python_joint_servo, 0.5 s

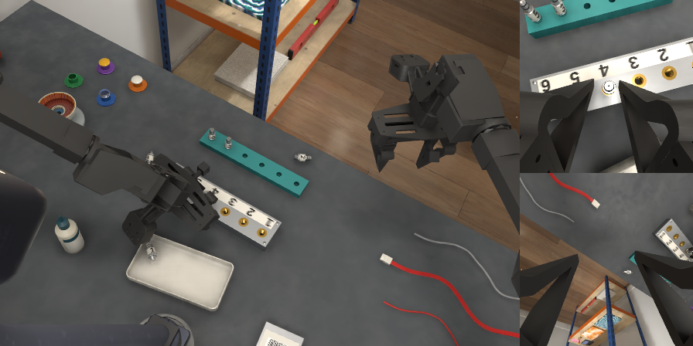R joints 36 7 82 3 90 1, 375 -227 215, -3 4 -100, -58 81 6, 66. L joints 74 17 111 -43 41 -100, 269 66 41, 51 -17 -84, -41 -91 -6, 29. Camera -163 -172 882, 52 17 -84, 41 -91 8
right.servo_j([0.628, 0.129, 1.439, 0.055, 1.574, 0.010])
right.gripper.move(0.066)
left.servo_j([1.295, 0.303, 1.930, -0.758, 0.712, -1.748])
left.gripper.move(0.029)

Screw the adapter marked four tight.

left.servo_j([1.157, 0.416, 1.623, -0.176, 1.043, -1.892])
